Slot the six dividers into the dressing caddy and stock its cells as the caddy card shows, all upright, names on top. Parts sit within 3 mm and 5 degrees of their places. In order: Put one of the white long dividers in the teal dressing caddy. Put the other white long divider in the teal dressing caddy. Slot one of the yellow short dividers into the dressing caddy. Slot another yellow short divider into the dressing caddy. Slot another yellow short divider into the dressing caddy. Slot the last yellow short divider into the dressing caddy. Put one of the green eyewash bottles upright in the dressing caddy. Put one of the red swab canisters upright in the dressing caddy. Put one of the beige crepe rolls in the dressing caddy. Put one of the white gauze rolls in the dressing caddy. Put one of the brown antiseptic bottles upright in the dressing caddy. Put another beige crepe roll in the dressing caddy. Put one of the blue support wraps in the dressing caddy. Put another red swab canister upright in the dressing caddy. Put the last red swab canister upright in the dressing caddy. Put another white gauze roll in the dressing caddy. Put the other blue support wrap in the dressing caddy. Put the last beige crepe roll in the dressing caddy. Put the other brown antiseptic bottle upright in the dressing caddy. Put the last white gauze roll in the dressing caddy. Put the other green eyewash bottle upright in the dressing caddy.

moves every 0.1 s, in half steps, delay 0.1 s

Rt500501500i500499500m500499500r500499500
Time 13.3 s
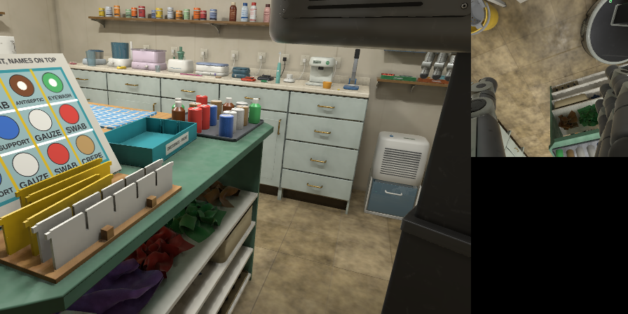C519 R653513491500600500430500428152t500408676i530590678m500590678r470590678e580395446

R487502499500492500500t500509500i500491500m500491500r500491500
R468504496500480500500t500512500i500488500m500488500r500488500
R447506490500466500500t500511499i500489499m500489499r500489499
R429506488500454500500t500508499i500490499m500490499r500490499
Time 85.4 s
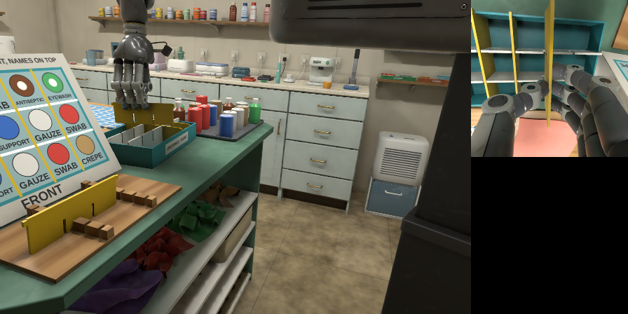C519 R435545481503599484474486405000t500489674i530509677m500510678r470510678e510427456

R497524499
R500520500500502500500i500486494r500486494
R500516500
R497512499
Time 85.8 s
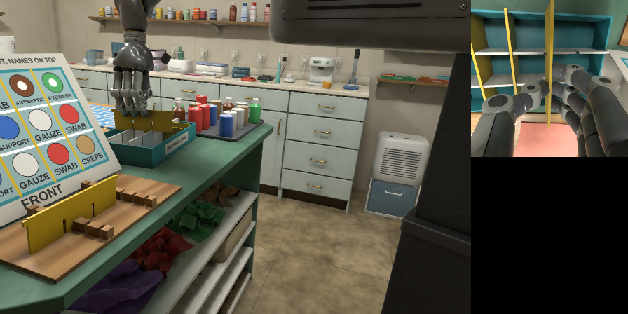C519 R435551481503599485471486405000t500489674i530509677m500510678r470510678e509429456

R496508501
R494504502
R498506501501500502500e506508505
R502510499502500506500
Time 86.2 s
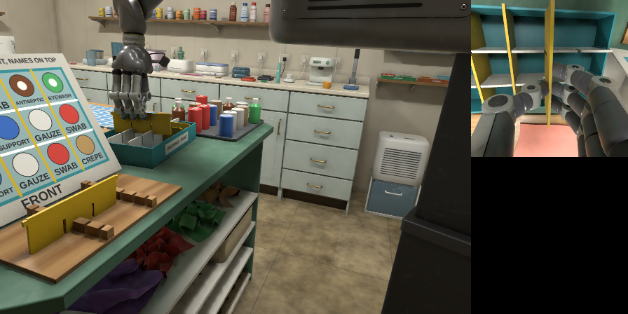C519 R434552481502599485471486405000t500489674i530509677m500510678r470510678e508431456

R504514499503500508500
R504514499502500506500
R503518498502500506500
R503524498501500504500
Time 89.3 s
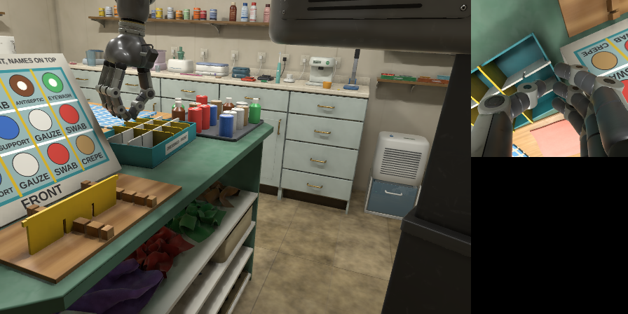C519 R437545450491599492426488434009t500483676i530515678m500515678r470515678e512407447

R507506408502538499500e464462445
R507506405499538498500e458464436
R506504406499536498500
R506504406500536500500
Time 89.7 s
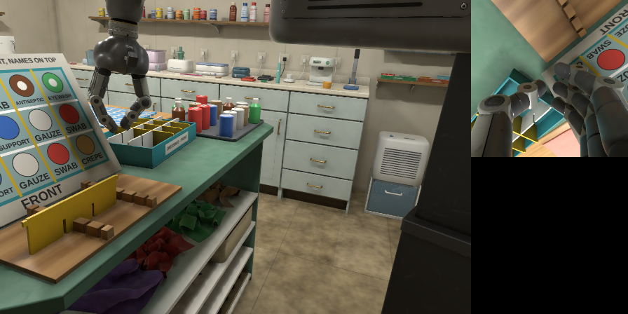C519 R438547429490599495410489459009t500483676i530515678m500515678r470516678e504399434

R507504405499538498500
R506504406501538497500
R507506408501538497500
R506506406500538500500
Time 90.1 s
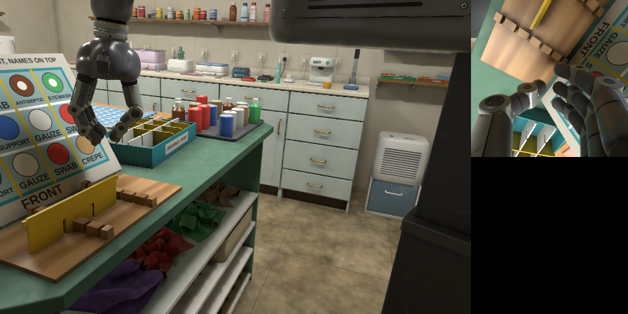C519 R439548408490599499401490487009t500483676i530515678m500515678r470516678e494392416

R507504408500536500500
R507504408501536497500
R506506411501536497500
R504508414500534500500
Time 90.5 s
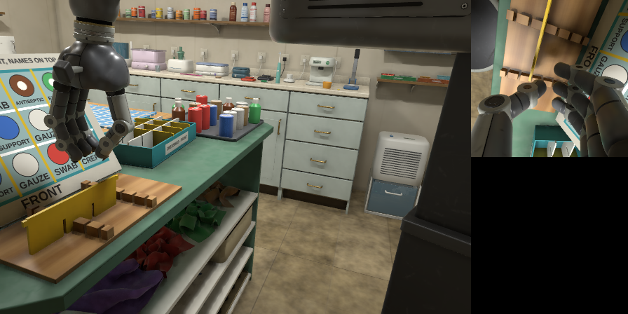C519 R440549388491600502402491516009t500483676i530515678m500515678r470516678e487390394

R504512432500528500500
R504518453499522498500
R502516474499514498500
hold
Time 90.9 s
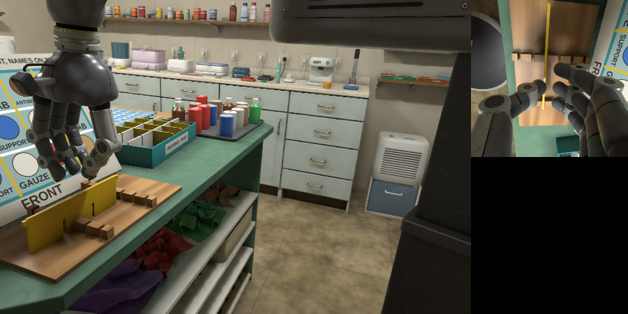C519 R441552374492600503407491535009t500483676i530515678m500515678r470516678e483391377

hold
hold
R500500500
R500502500
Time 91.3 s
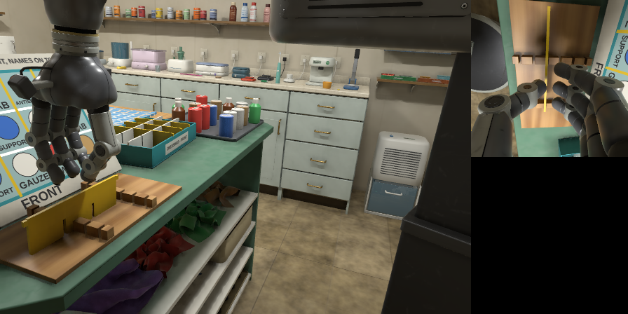C519 R441553374492600503407491536009t500483676i530515678m500515678r470516678e482392376

R500512500
R501524502
R501532502
R503536501
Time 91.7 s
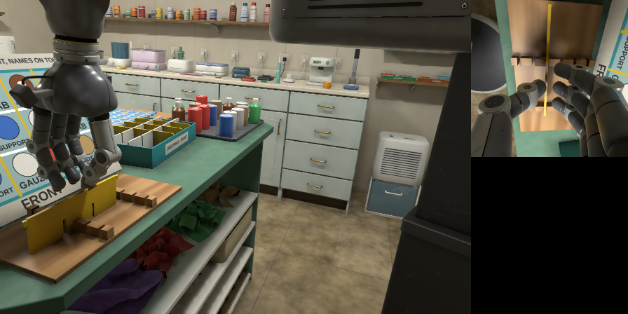C519 R441556374492600503407491536009t500483676i530515678m500515678r470516678e480394376

R502530499
R500522500
R500512500501500502500
hold
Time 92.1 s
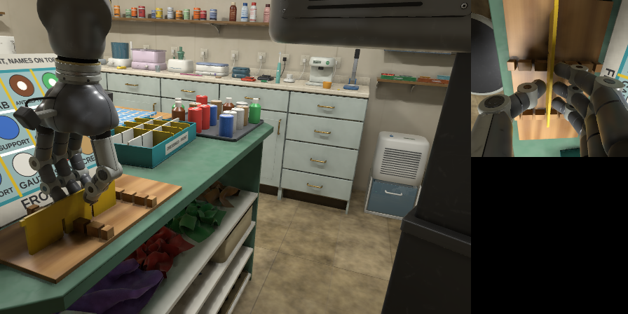C519 R441563374492600503407491536009t500483676i530515678m500515678r470516678e476399374

hold
hold
Rt500504500i500496500m500496500r500495500
Rt500505500i500495500
Ri500495500m500495500r500495500
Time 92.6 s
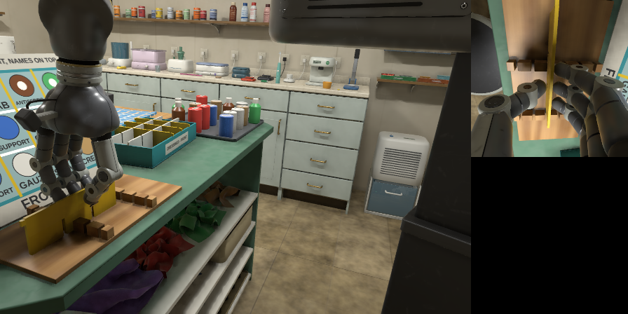C519 R441563374491600504407491536008t500483676i530514678m500515678r470515678e476399373

Rt500505500i500495500m500495500r500494500
Rt500499500i500499500m500495500
Rt500506498i500497499m500498499r500497499
R501498502t500517492i500492496m500493496r500492496
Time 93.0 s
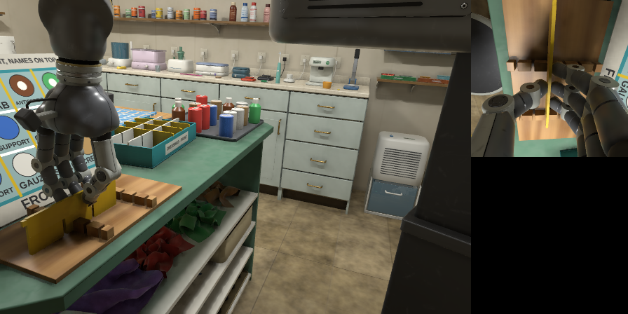C519 R441563374491600504407491536001t500486677i530510679m500510679r470510679e476399373

R501480502t500527485i500486493m500489494r500488493
R499460503t500528484i500485493m500486494r500486493
R499446516t500528484i500484493m500486494r500485493
R497440534500494500500t500527485
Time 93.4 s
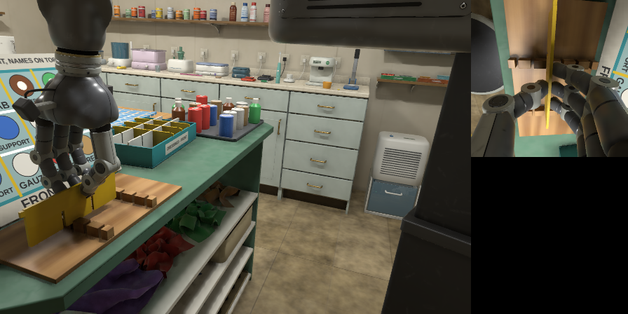C519 R441558374491600504407491536000t500488675i530509678m500510678r470509678e479396374

R493448563498476501500
R491462586498458501500e535478593
R490472594497452499500e532490592
R489478593497452499500e530496593
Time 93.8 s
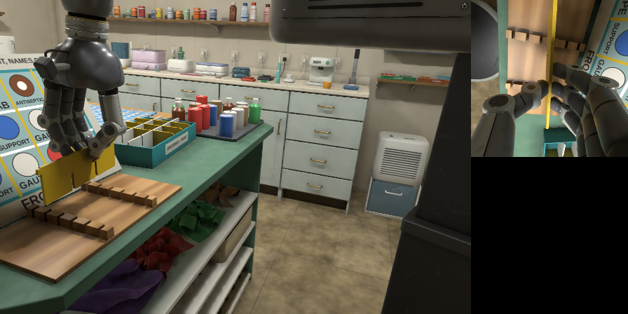C519 R440547387490599502402490519000t500488675i530509678m500509677r470509678e487388388

R490480594498452501500e531502590
R491484596497452502500e534508591
R489484597497450502500e538516598
R489484600498448501500
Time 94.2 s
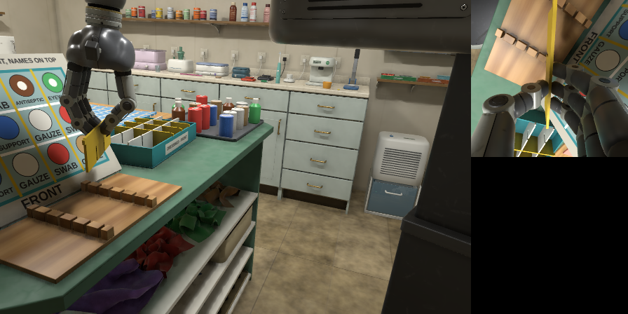C519 R438542408490599496402489482000t500488675i530509678m500509677r470509678e494388409

R490484604497446499500
R488482606496446501500
R487482604496448501500
R487484604497448499500
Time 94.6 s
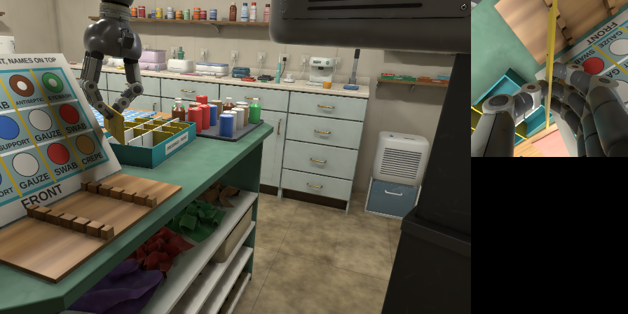C519 R435538431492599490418488445000t500488675i530509678m500509678r470509678e504394430

R487492601498448501500
R487500601498448501500
R489512593497452499500
R491528574499458498500
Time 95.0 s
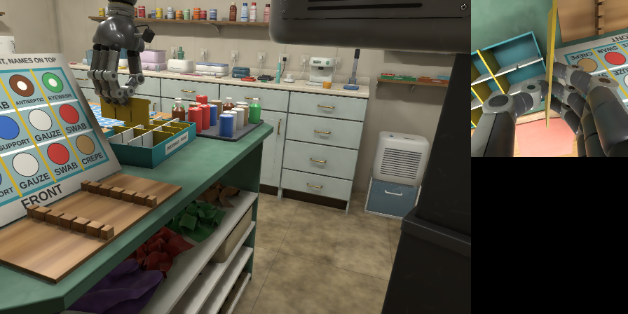C519 R433536454497599485446486417000t500488675i530509678m500509678r470509678e508405443

R492538549500464500500
R495540525500472500500
R498530508500484500500
R498514501503494501500
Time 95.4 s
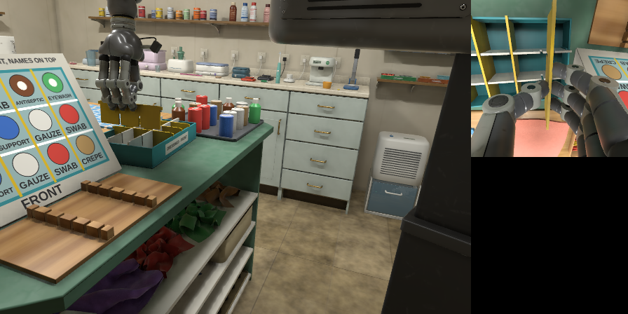C519 R431544466502599483471485406000t500489675i530510678m500510678r470509678e505418449

R500502500503498501500
hold
hold
R500510500504500495500
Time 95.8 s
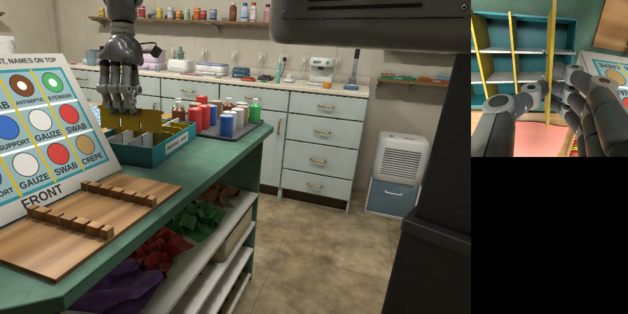C519 R431546466503599484474485405000t500489675i530510678m500510678r470509678e505420449

R500518500507500493500
R499522498505500494500
R499520498
R500516500
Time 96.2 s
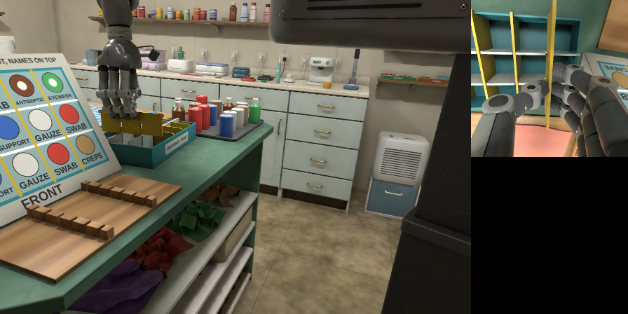C519 R431549466507599487474489404000t500489675i530510678m500510678r470509678e501421448

R500512500
R496506501
R494504502501500502500
R498506501501500504500
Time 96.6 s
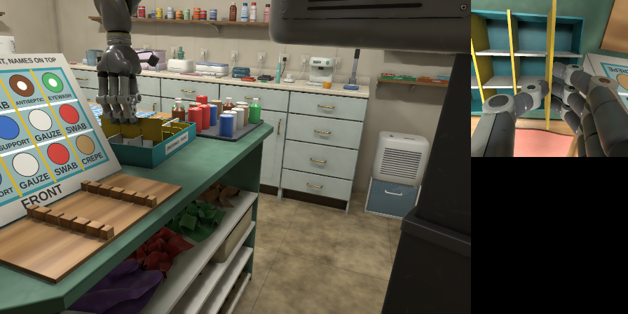C519 R431552466507599487474490404000t500489675i530510678m500510678r470509678e500424448

R502510499502500506500
R503514501502500506500
R504516499502500506500
R503520498502500506500
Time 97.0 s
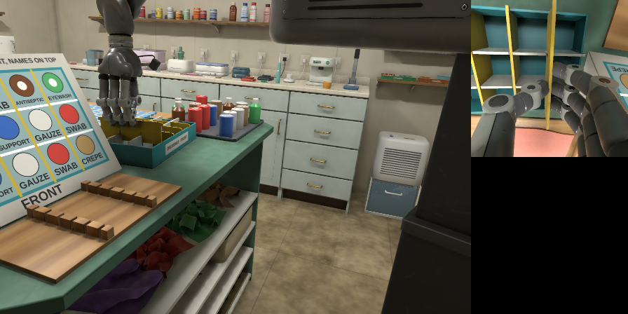C519 R431554466503599488474490404000t500489675i530510678m500510678r470510678e501424449

R503522498501500504500
R503526501
R501530502
R500528500
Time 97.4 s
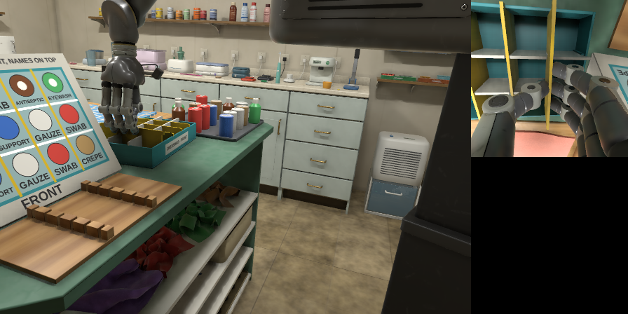C519 R432559466501599489474490404000t500489675i530510678m500510678r470509678e502426450

R502522499
R500512500
hold
hold
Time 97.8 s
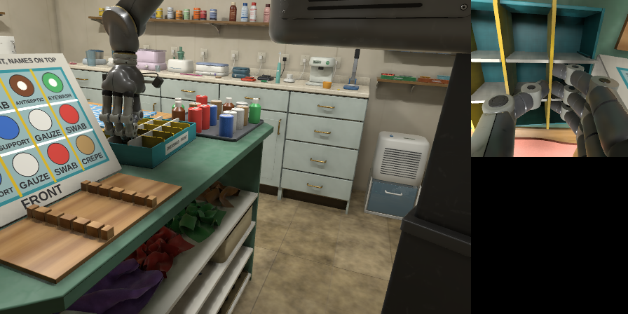C519 R431564466501599489474489404000t500489675i530509678m500510678r470510678e501429451

R500504500501500502500
R500504500502500503500t500526486m500485493
hold
hold
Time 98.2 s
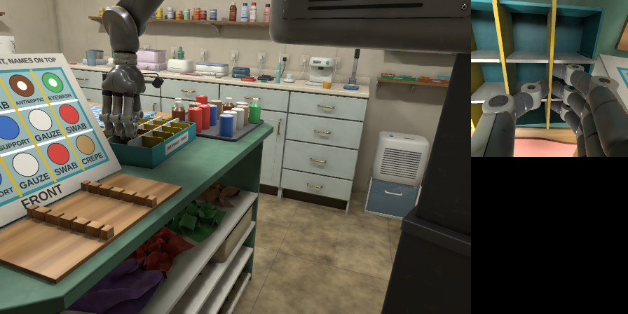C519 R431564466500599490474490404000t500489675i530509678m500510678r470510678e501428451

R500504500501500502500
hold
hold
R500500500500500500500
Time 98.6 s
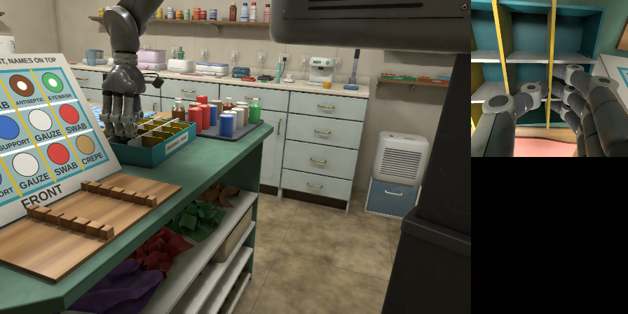C519 R432564466500599490474490404000t500489675i530509678m500510678r470510678e501428451

hold
hold
hold
R500500500500500500500
hold
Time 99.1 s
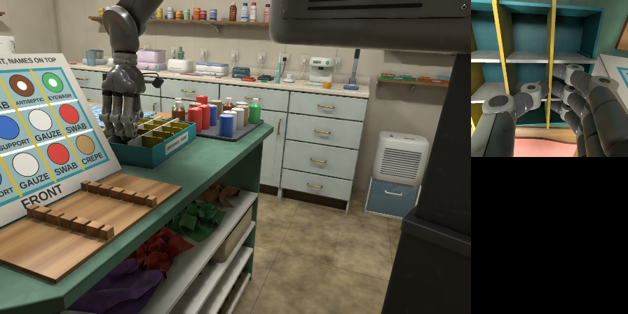C519 R432563466500599490474490404000t500489675i530509678m500510678r470510678e501428450

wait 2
Rt500518491i500489495m500489495r500488495
Rt500505498i500497499m500497499r500496499
Rt500499500i500501500m500501500r500501500
Rt500498500i500502500m500502500r500502500
Rt500497500i500503500m500503500r500504500
Ri500503500m500503500
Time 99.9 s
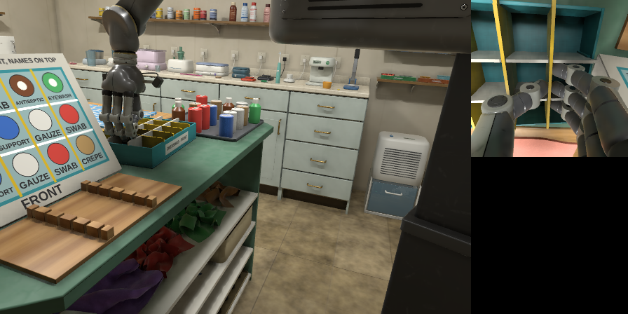C519 R432563466500599490474490404001t500487675i530511678m500511678r470511679e501428450

Rt500498500
Ri500502500r500502500
R500496500t500499500i500502500m500501500
R500478500502500503500t500499500m500501500
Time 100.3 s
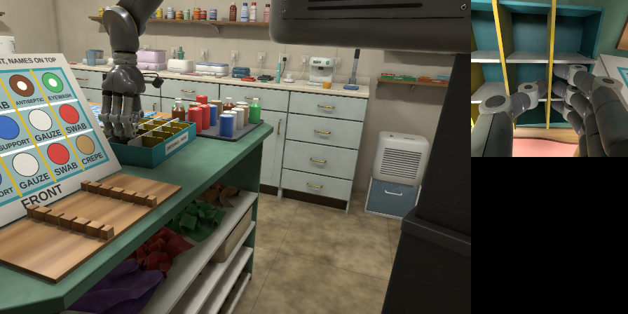C519 R432564466500599490474490404006t500484675i530514678m500514678r470514679e501428450

R502458499t500499500
R508438494503500501500t500499500
R518426487504500499500
R535422473506500498500
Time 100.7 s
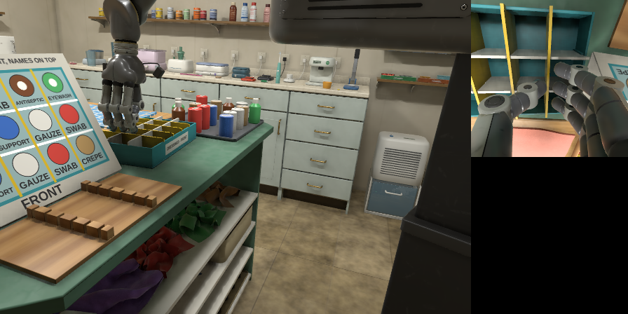C519 R432555465499600492474492404008t500483675i530515678m500515678r470515679e504420449

R549426461508500497500
R552436459508500497500
R548452464506500498500
R538474474503500498500
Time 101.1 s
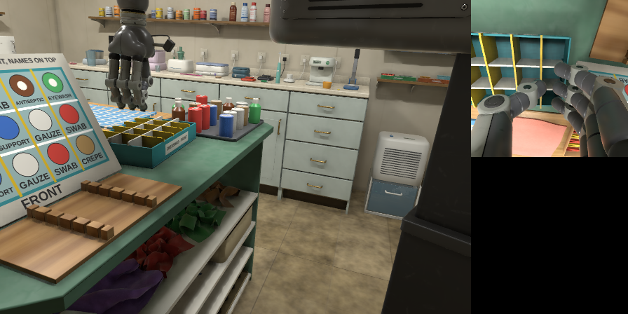C519 R442539458499600498474498404008t500483675i530515678m500515678r470515679e511401441

R528490481502500499500
R515498490
hold
hold
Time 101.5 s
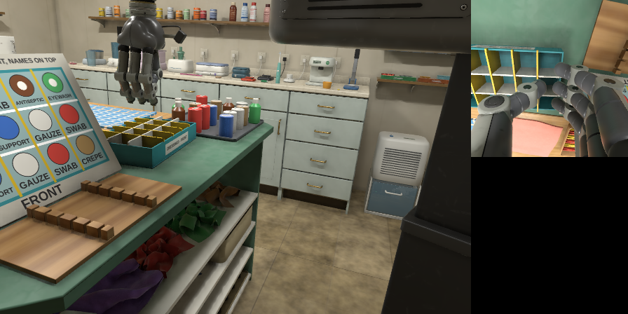C519 R448535454499600500474500403008t500483675i530515678m500515678r470515679e514394437

hold
Rt500495503i500507502m500505502r500507502
Rt500475507i500532506m500525506r500536506
Rt500451508i500564503m500551506r500569501
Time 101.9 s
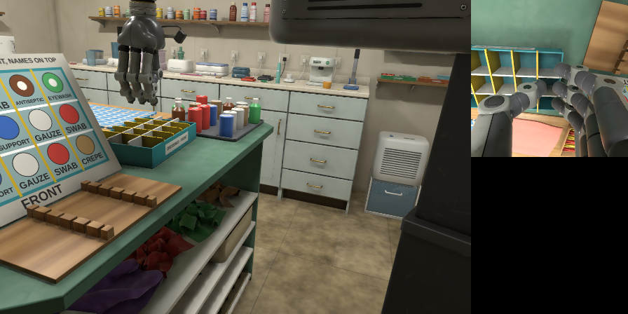C519 R448535454499600500474500403009t500483676i530516678m500515678r470516679e514394437

Rt500438501i500587487m500561500r500592483
Rt500445495i500571481m500554494r500575475
R500500500r500539482
Rt500479493i500516490r500516489
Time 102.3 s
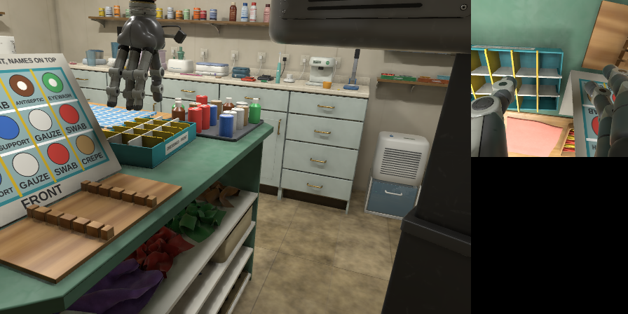C519 R448535454500600500474500403124t500428682i530598675m500575683r470604672e514394437

Rt500489496i500515488r500510492
Rt500495497
Rt500498499i500509493 B500500498
Ri500504497 B500500493
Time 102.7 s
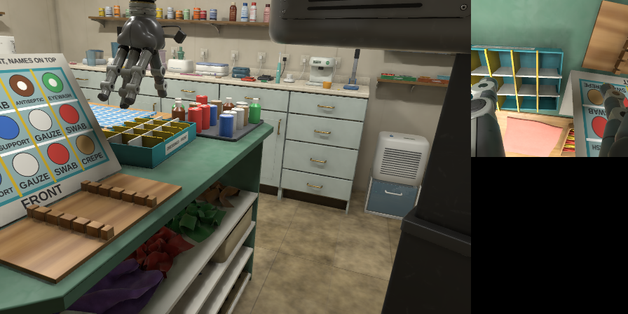C519 R448535454500600500474500403152t500408676i530621660m500590678r470623659e514394437

Rt500499500 B500500487
B500500480
R501500502 B500500473
B500500467
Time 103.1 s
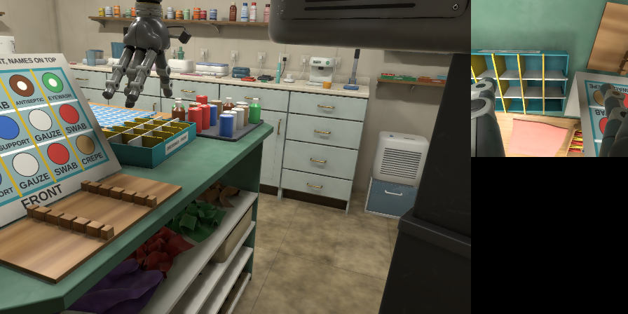C519 R451535458500600500470500405152t500407676i530625657m500590678r470625657e517394439

B500500462
B500500456
B500500450
R501500502 B500500445
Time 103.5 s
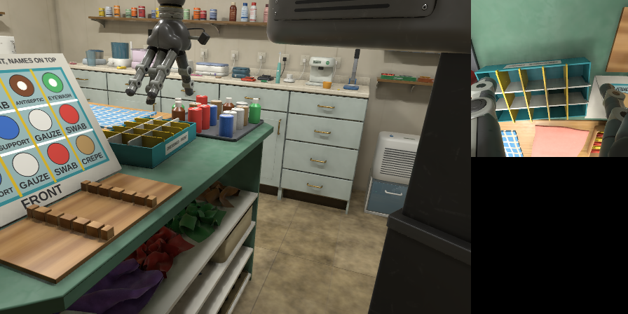C519 R463535471500600500459500409152t500407676i530625657m500590678r470625657e526394444

B500500440
B500500436
B500500432
R502500499 B500500429
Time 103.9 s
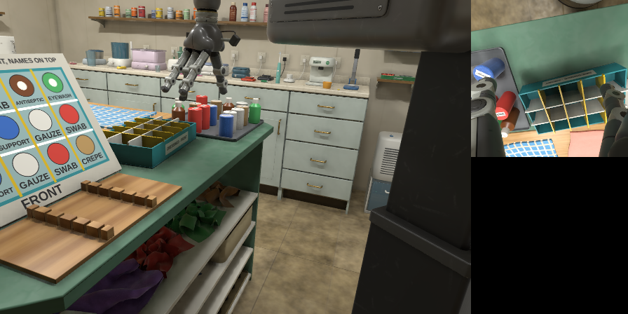C519 R485535488500600500443500418152t500407676i530625657m500590678r470625657e541394451

B500500425
B500500423
B500500421
B500500419
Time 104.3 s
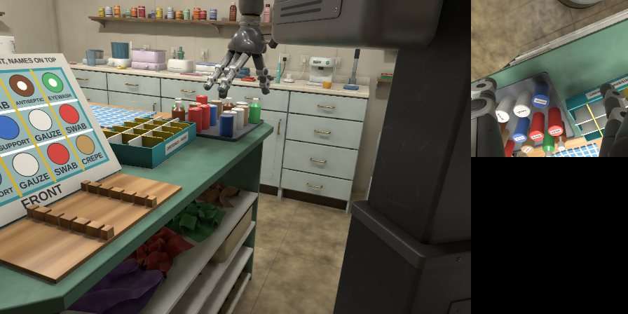C519 R515535504500600500426500433152t500407676i530625657m500590678r470625657e562394454

B500500418
B500500418
B500500418
B500500418
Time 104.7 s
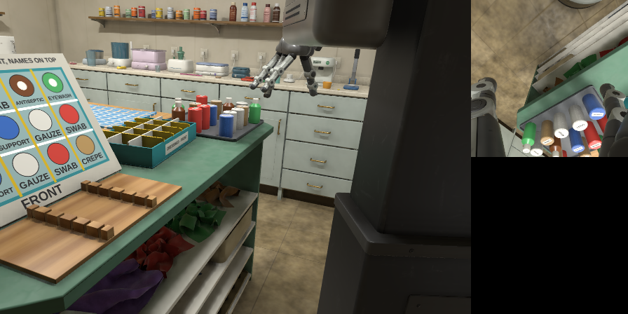C519 R552535512500600500411500454152t500407676i530625657m500590678r470625657e585394452

B500500419
B500500421
B500500423
B500500425
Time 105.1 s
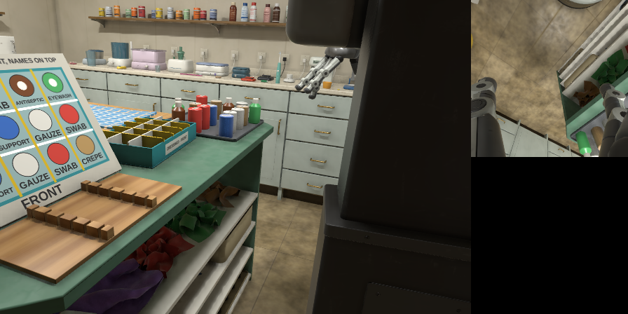C519 R589535511500600500403500478152t500407676i530625657m500590678r470625657e606394445

B500500428
B500500432
B500500437
B500500441
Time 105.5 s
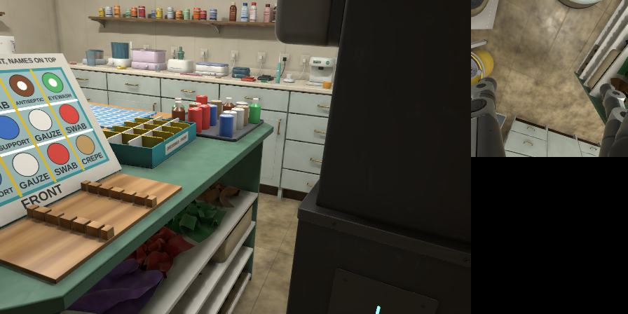C519 R622535502500600500400500500152t500407676i530625657m500590678r470625657e623394434

B500500446
B500500451
B500500456
B500500462
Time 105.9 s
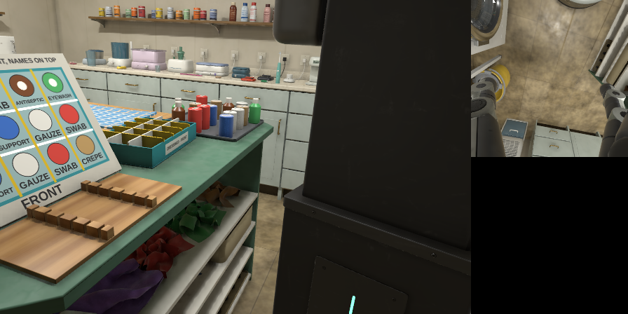C519 R644535490500600500401500517152t500407676i530625657m500590678r470625657e634394423

R498500501 B500500468
B500500474
B500500480
B500500487
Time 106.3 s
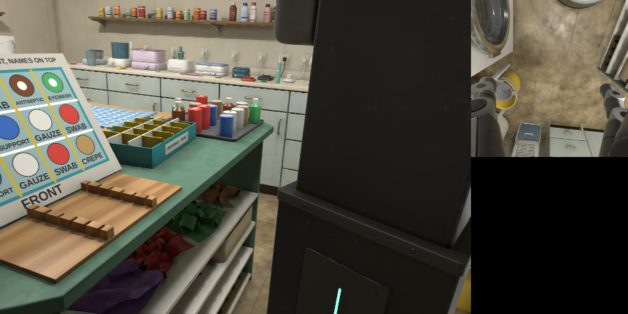C519 R657535481500600501404500527152t500407676i530625657m500590678r470625657e640394416

R498498501 B500500494
B502500501
B506500510
B512500520
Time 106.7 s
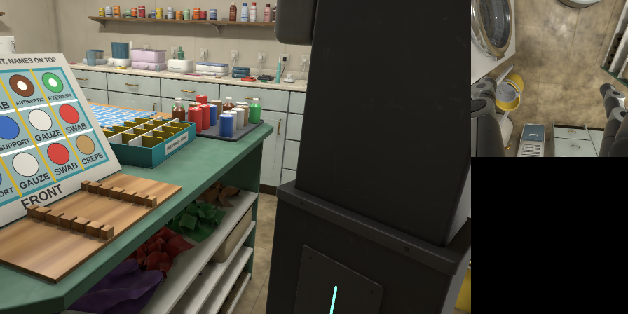C519 R660535479500600501404500529152t500407676i530625657m500590678r470625657e641394414

B518501530
R499502503 B524501538
B529501545
B534502553
